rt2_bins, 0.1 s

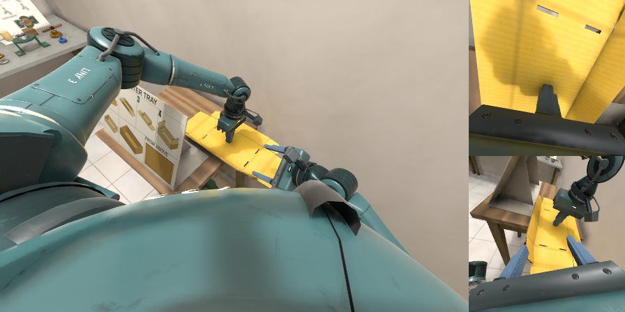R 391 54 105, 33 81 -49, 88 -9 46, 76. L 495 208 16, -13 11 -99, -96 24 15, 0. Base. Head 22 56. Camera 95 26 554, 52 21 -83, 37 -93 0

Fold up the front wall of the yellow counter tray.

0 131 120 127 123 117 135 79 126 128 128 128 128 128 255 128 128 128 128 128
